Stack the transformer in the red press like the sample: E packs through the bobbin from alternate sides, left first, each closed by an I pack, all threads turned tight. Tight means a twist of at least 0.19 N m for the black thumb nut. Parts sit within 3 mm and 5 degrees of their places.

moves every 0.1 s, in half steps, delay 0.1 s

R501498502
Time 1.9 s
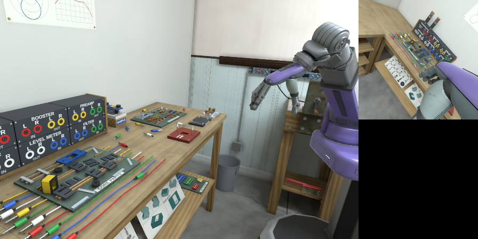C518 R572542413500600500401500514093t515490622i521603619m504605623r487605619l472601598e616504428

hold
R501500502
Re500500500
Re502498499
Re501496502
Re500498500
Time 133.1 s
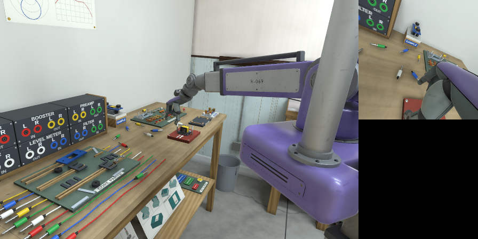C518 R493589513491599492440501580036t515510622i515585623m506536586r492531578l482532569e532535477

R419498417503554497500
R419498419502554495500
R421498416501554496500
R421498416501554496500
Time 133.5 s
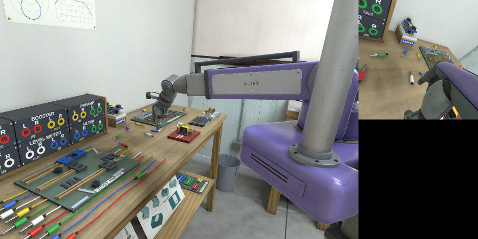C518 R476589497492600498471500596036t515510622i515585623m506536586r492531578l482532570e511535457

R421498418501552496500
R419498419501552496500
R417498419499552496500
R419498417498552494500
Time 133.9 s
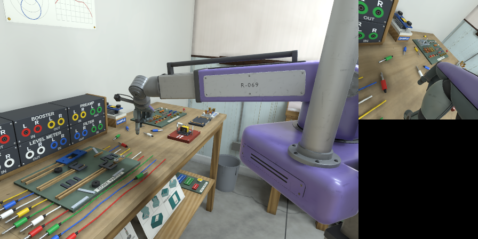C518 R460589481495600501507499600036t515510622i515585623m506536586r492531578l482532570e487535442

R419502419496552495500
R425514423496550495500
R433528433497544497500
R450546450497532497500
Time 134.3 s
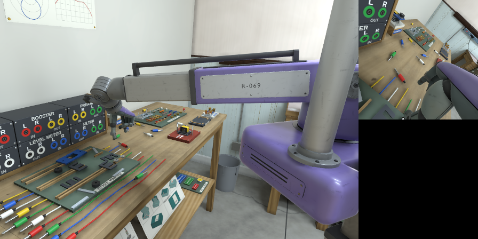C518 R443590465498600502541499591036t515510622i515585623m506536586r492531578l482532570e461536431

R469558469495522498500
R486560486
R496548495498504501500
R502528499
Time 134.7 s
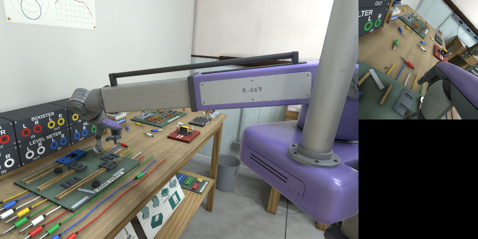C518 R435600458500600500556500583036t515510622i515585623m506536586r492531578l482532570e447545427

hold
hold
hold
hold
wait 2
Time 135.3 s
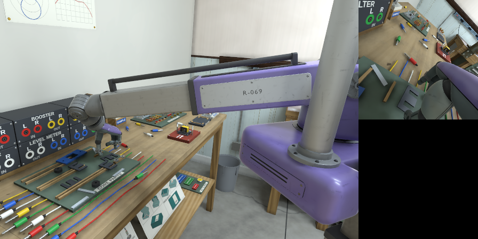C518 R435604458500600500556500583036t515510622i515585623m506536586r492531578l482532570e447548427

hold
R501508502
R501520502
R501526502
R503524501
R503514501
